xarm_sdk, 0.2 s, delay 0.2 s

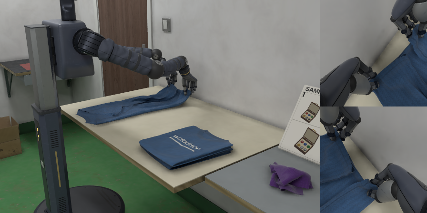R 701 -111 872, -10 -3 -99, 94 33 -10, 4, tips 15 34 126, 23 52 126, 4 52 127, -13 48 122, -28 49 109. L 706 68 878, -8 3 -100, -94 33 8, 0, tips 15 -39 125, 22 -53 126, 4 -51 126, -13 -47 122, -27 -48 110. Base. Camera -553 -1759 1489, 51 80 -32, 84 -55 -2
right.set_servo_cartesian([701.0, -110.6, 872.0, -174.0, -0.1, 109.2])
right.set_gripper_position(33)
right.move_thumb(15.4, 33.6, 126.0)
right.move_index(22.8, 52.4, 126.3)
right.move_middle(4.2, 52.2, 127.3)
right.move_ring(-12.9, 48.2, 122.2)
right.move_little(-27.9, 49.2, 109.3)
left.set_servo_cartesian([706.0, 67.9, 878.0, 175.2, -0.1, -109.4])
left.set_gripper_position(0)
left.move_thumb(15.3, -39.3, 125.0)
left.move_index(22.2, -53.2, 126.4)
left.move_middle(3.9, -51.4, 126.2)
left.move_ring(-12.7, -47.2, 121.9)
left.move_little(-27.3, -48.4, 109.6)
base.move(0.0, 0.0, 0.0)

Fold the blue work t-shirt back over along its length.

right.set_servo_cartesian([699.0, -110.8, 890.2, -175.9, 0.2, 109.7])
right.set_gripper_position(0)
right.move_thumb(16.7, 59.3, 116.1)
right.move_index(20.2, 38.9, 121.0)
right.move_middle(4.7, 42.4, 122.5)
right.move_ring(-12.5, 47.3, 121.5)
right.move_little(-27.8, 49.1, 109.3)
left.set_servo_cartesian([704.6, 69.6, 893.6, 175.9, 0.1, -109.4])
left.move_thumb(17.5, -60.9, 116.6)
left.move_index(20.2, -40.2, 121.5)
left.move_middle(4.3, -44.6, 122.8)
left.move_ring(-12.7, -47.3, 121.8)
left.move_little(-27.2, -48.4, 109.6)
base.move(0.1, 0.0, 0.0)
